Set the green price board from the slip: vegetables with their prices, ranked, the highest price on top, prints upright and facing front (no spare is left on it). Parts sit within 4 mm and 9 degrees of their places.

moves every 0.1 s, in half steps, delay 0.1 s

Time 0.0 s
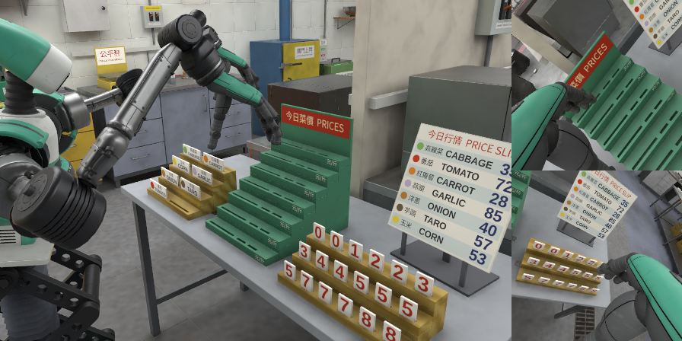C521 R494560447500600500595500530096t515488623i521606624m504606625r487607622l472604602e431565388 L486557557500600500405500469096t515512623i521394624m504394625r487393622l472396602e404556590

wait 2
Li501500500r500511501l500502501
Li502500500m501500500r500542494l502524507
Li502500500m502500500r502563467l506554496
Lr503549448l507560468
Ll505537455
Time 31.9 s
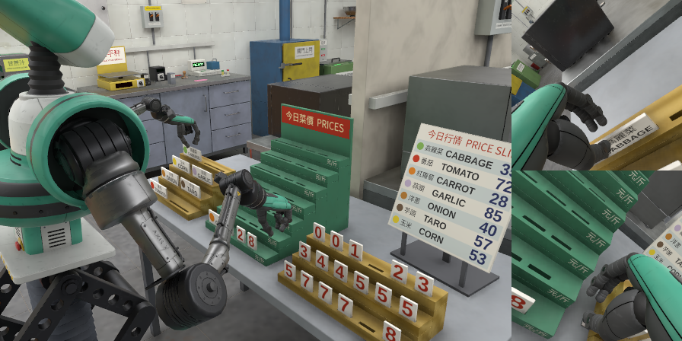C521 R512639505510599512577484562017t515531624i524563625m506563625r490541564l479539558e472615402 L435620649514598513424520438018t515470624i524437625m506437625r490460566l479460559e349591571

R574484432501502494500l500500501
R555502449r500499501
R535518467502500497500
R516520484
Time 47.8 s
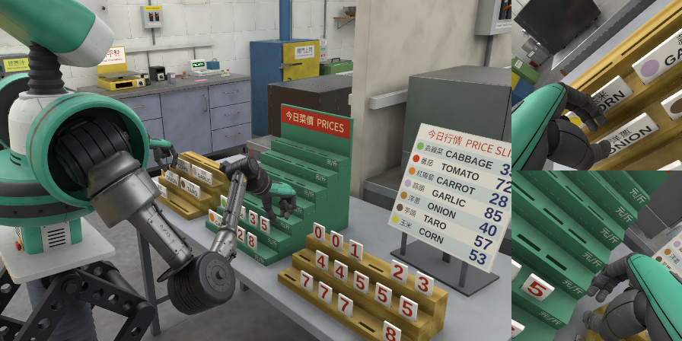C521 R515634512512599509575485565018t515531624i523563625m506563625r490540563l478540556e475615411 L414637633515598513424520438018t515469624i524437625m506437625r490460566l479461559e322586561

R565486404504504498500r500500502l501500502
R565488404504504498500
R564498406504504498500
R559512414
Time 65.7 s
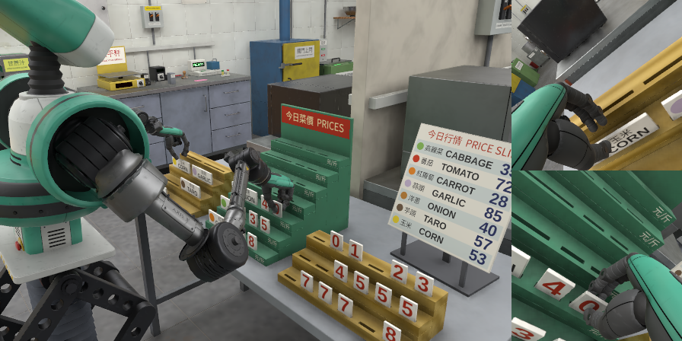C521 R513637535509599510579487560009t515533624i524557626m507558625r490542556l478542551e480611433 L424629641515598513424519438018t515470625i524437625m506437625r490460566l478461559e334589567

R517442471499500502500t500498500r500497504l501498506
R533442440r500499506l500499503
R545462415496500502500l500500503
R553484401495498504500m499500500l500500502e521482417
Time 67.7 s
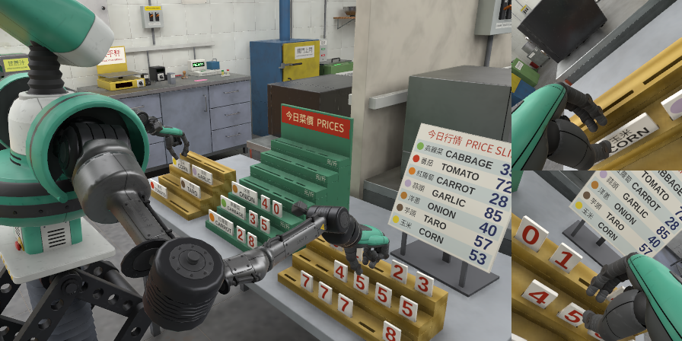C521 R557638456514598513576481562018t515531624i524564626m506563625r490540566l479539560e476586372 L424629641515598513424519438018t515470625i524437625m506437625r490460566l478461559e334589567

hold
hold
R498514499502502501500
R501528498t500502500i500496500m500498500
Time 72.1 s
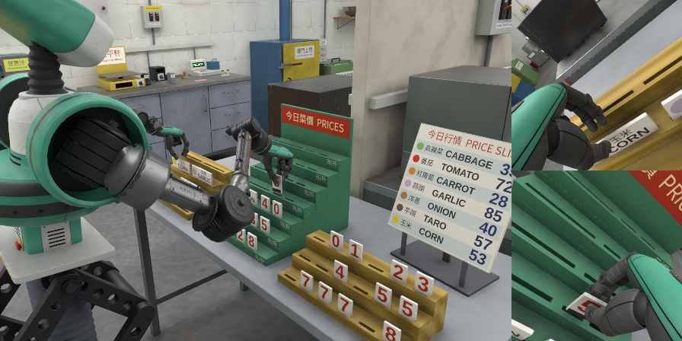C521 R514622553508599508577489563002t515537624i524553626m506554625r490543556l478542551e483600452 L424629641515598513424519438018t515470625i524437625m506437625r490460566l478461559e334589567

hold
hold
hold
hold
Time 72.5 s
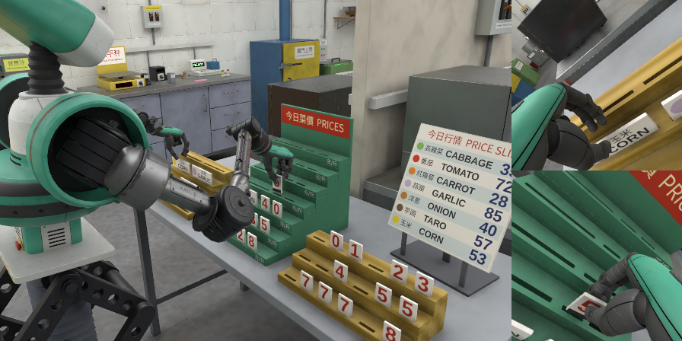C521 R514622553508599508577489563002t515537624i524553626m506554625r490543556l478542551e483600452 L424629641515598513424519438018t515470625i524437625m506437625r490460566l478461559e334589567

hold
hold
hold
hold
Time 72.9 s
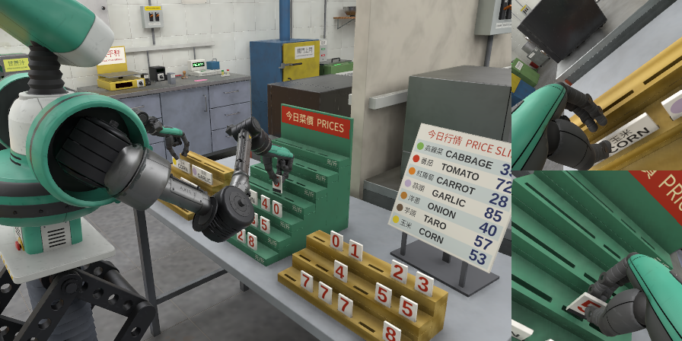C521 R514622553508599508577489563002t515537624i524553626m506554625r490543556l478542551e483600452 L424629641515598513424519438018t515470625i524437625m506437625r490460566l478461559e334589567

hold
hold
hold
hold
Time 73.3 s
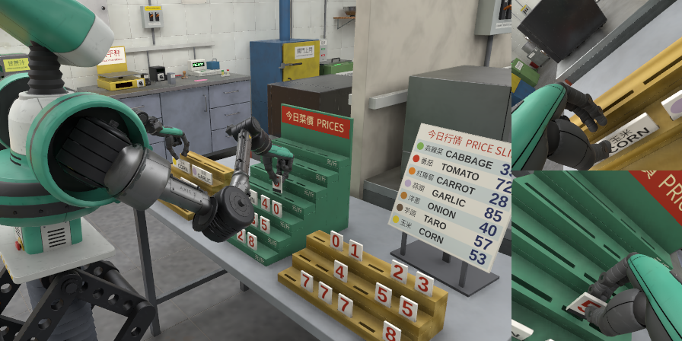C521 R514622553508599508577489563002t515537624i524553626m506554625r490543556l478542551e483600452 L424629641515598513424519438018t515470625i524437625m506437625r490460566l478461559e334589567

R500502500503504502500 L500514500501500498500
R501506498507506504500 L500528500
R501508498509508505500 L500536500
R503508499508508502500 L500532500
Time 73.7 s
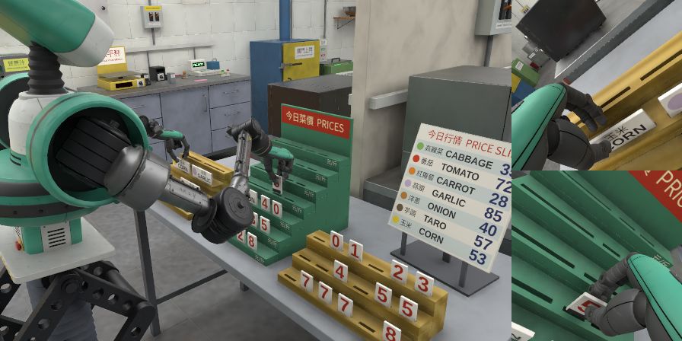C521 R514623553507599511579488560002t515537624i524553626m506554625r490543556l478542551e483601452 L424632641515598513424520438018t515470625i524437625m506437625r490460566l478461559e334590566

R502508501 L500520500
R500510500502502501500
R498512499
R498510499
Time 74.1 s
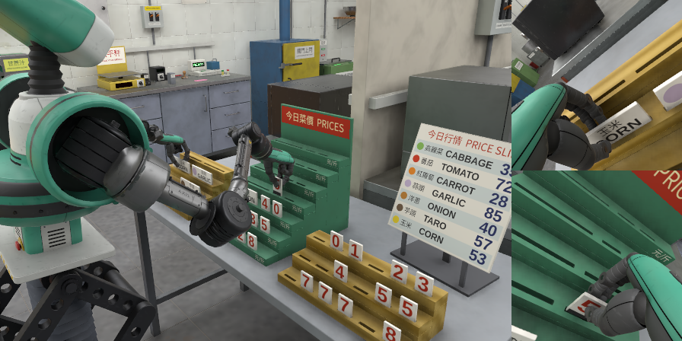C521 R514625553506599513581488557002t515537624i524553626m506554625r490543556l478542551e482602451 L424636641515598513424520438018t515470625i524437625m506437625r490460566l478461559e334592565

R500506500
hold
hold
hold
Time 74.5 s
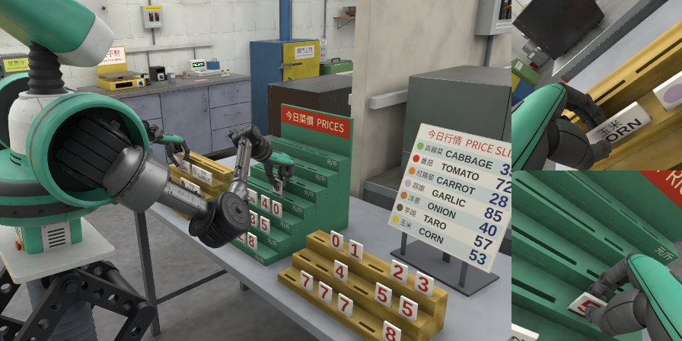C521 R514626553506599513581488557002t515537624i524553626m506554625r490543556l478542551e481603451 L425636641515598513424520438018t515470625i524437625m506437625r490460566l478461559e334592565

hold
hold
hold
hold
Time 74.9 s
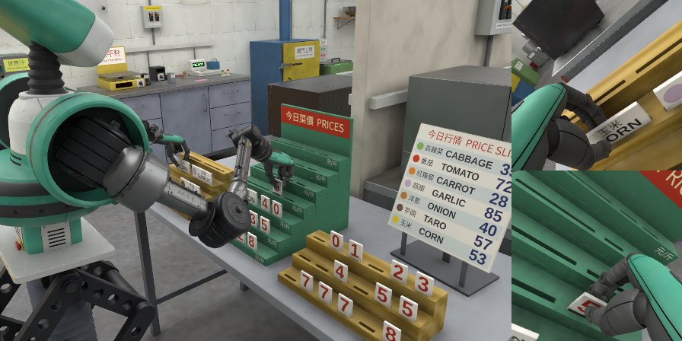C521 R514626553506599513581488557002t515537624i524553626m506554625r490543556l478542551e481603451 L425636641515598513424520438018t515470625i524437625m506437625r490460566l478461559e334592565

hold
R500506500t501506498i499497499m500498499 Lt500494500i500504500m500505500
R499512497t501500500i500499500m500499500
R498512499t500499500i500501500m500501500 Lt500494500i500504500m500505500
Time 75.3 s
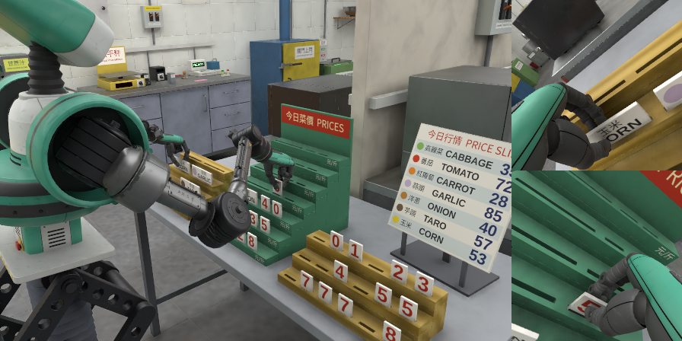C521 R514627553506599513581488557003t515536624i524553626m506554625r490543556l478542551e481603451 L424636641515598513424520438013t515467625i524439625m506439625r490460566l478461559e334592565

R500506500t500499500i500502500m500502500 Lt500494500i500504500m500505500
R500502500t500498500i500503500m500503500 Lt500495500i500504500m500505500
R501496498t500498500i500503500m500503500 Lt500498500i500505500m500505500
R501478498t500494500i500509500m500507500r500498504l500498503 Lt500500499i500505500m500500499
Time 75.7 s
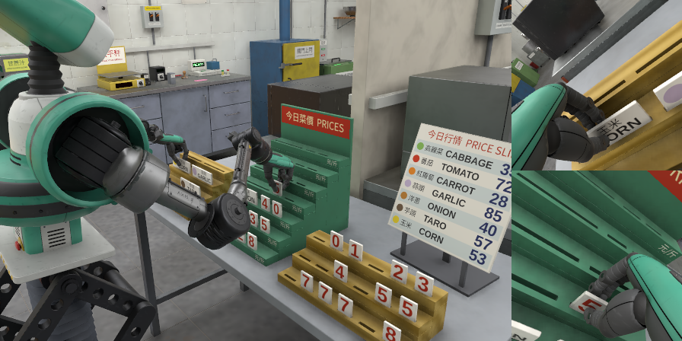C521 R514628553506599513581488557007t515534624i524556626m506557625r490543556l478542551e481604450 L424636641515598513424520438004t515463625i524443625m506444626r490460566l478461559e334592565

R505460491t500496500i500508499r500499504l500499503 L500498500t500493498i499501500m500502499
R524454463501500498500t500498500i500505499r500498507l501498506 L500484500t501487496i499501499m500504498r500500498l501499498
R543462430l501500503 L501462498t501483495i498503498m500506498r500500497
R556480408499498497500r500500503l500500503 L503438495t501486496i499505498m499507497r500500497l501500497
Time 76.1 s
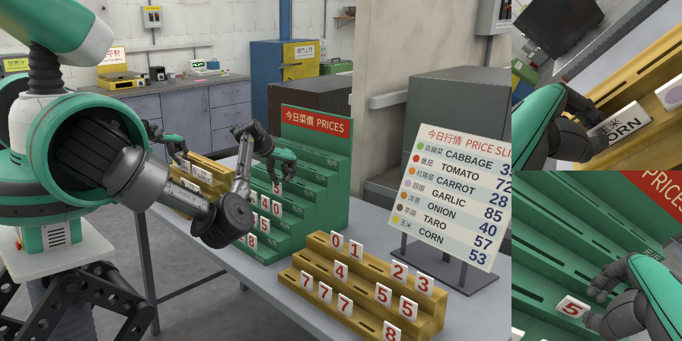C521 R517621548507599513581487557018t515530624i524563625m506563625r490541562l478540556e483603449 L424634641515598513424520438002t515461625i524444626m507444626r490460565l479461558e334592566

R560494401r500500502l500500502e525502413 L508424491i499506498r500500497l500500498
R560502401r500500502e521498408 L525422477t501488496r500500497l500500498
R562504402499500497500 L545426459503500499500r500500497l500500498
R562504402499498497500r500500501l500500501 L562448441
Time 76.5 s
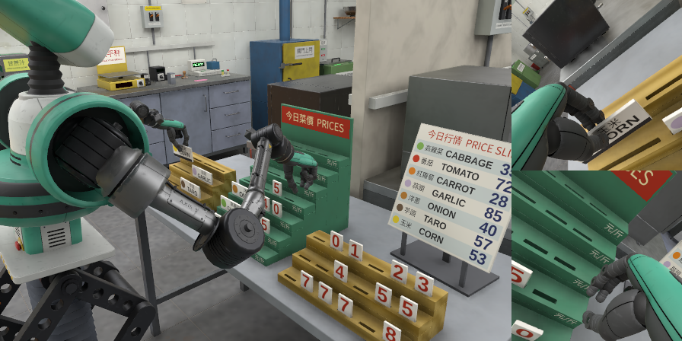C521 R530619529508599514580486558018t515530625i524563625m506563625r490541565l478540558e488603431 L428619638515598514424521438001t515461625i524444626m506445626r490460561l479460555e334588568

R561506399 L573474431503502499500r500499497l501499498
R561504399 L580490426504502498500
R562504402499500497500l501499501 L581494425r500499498l500499498
R562504402 L581496425
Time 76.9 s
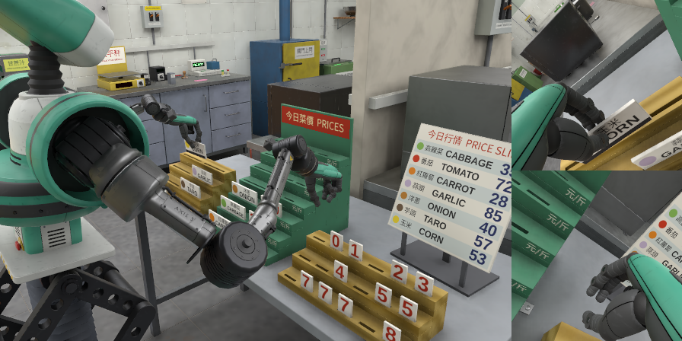C521 R543621508509599513580485559018t515530625i524563625m506563625r490541566l478540559e489601413 L443614624516597516424523439001t515461625i524444626m506445626r490459558l479459553e340591568

R560504401499498497500 L581496425r500499498l500499498
R561504399 L581498425501502503500
R560504401499498497500 L580498426
R562504402 L580496426501500503500r499499499
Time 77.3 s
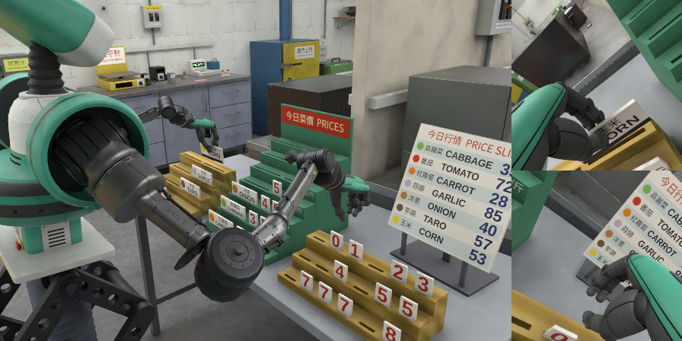C521 R556622488511599513579484560018t515530625i524563625m506563625r490541566l479539560e488596398 L460614609515597517423522440001t515461625i524444626m506445626r490458556l479458551e353597568

R560504401499500497500e492460442 L580496426498500503500
R561504399499500497500 L581496425497500505500
R561504399 L581496425496502507500
R560504401501498498500 L581496425498502508500
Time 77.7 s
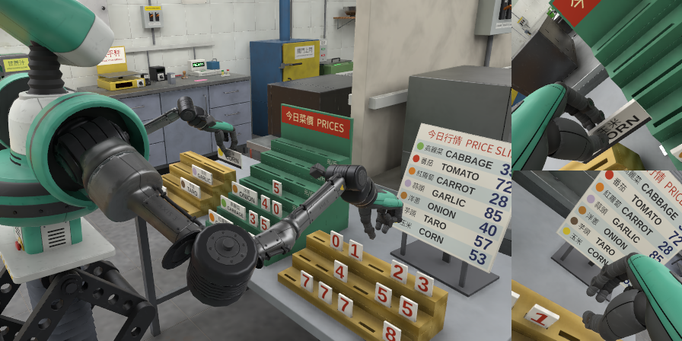C521 R569623468512598513578482560018t515530625i524563625m506563625r490541566l479539560e487588386 L477613594512598515423519440001t515461625i524444626m506445626r490458556l478458551e370601565

R560506401500498496500 L579500428496500507500
R559510403 L577512431496500507500
R554516411 L568524440496500507500
R540526435 L545536459
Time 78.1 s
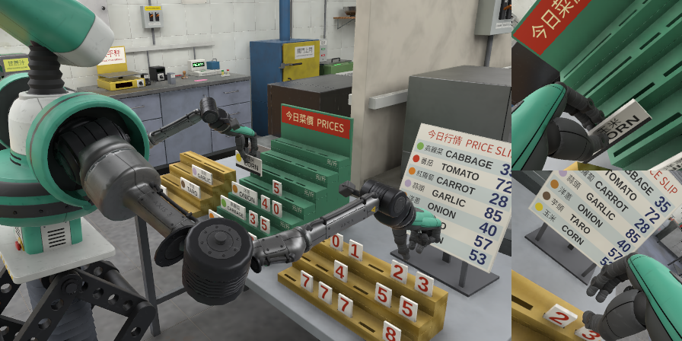C521 R581624448514598513577481561018t515530625i524563625m506563625r490541566l479539560e486584381 L493614579507599512421513440001t515461625i524444626m506445626r490458556l478458551e389600560

R524532463 L521540480e513504489
R509524484499500497500 L506528494
hold
hold
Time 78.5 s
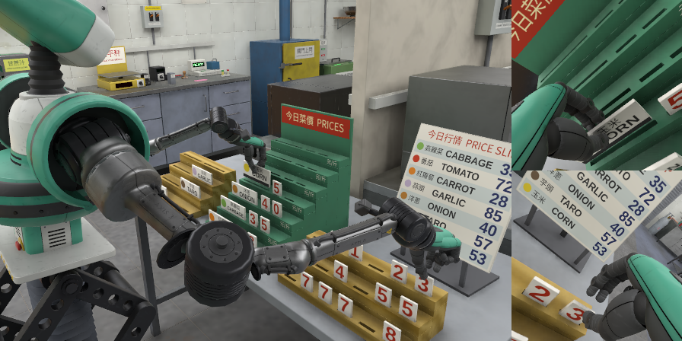C521 R586630441514598514577480561018t515530625i524563625m506563625r490541566l479539560e486585382 L498621575506599512421512439001t515461625i524444626m506445626r490458556l478458551e394600557

hold
R499514502 L498504499502506501500
R499528502499500502500 L496510500502508501500
R499536502 L496514500502506501500
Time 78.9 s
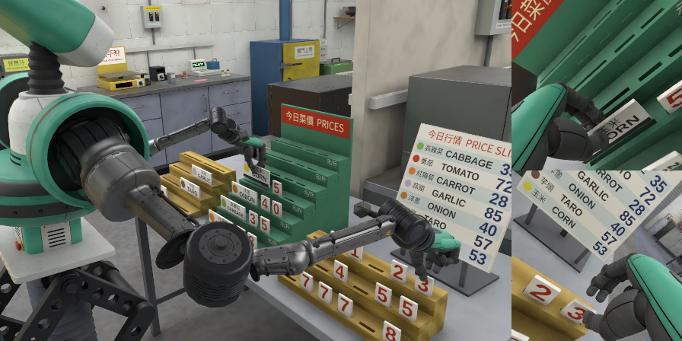C521 R586631441515598513576480561018t515530625i524563625m506563625r490541566l479539560e486586382 L498621575506599513420512441001t515461625i524444626m506445626r490458556l478458551e393600557

R500530500 L498512499
R499520502 L502510497
L502510497t500488496r500499500
L498510499496500495500
